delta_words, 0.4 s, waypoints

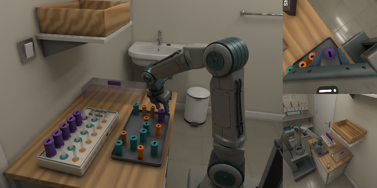R 108 554 905, 27 93 26, 71 -1 -70, 46. Base. Camera 1450, 0 46 89, 100 -1 0

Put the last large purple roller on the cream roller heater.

R down 20 B500500500
